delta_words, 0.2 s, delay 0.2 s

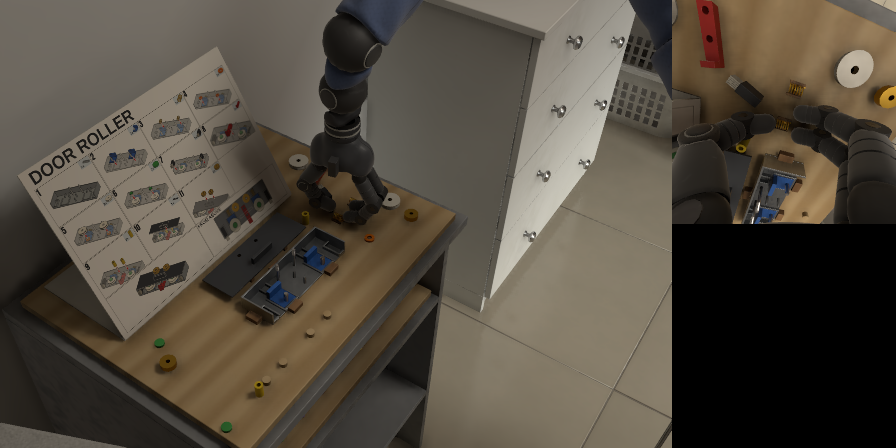R 9 996 1071, -1 100 0, 94 1 -35, 19, tips 0 -22 159, 15 20 160, -15 20 160. Base. Camera 1023, 0 69 72, 100 0 0

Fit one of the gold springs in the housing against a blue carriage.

R down 1 close 10t500505500i500495500m500495500 B500500500
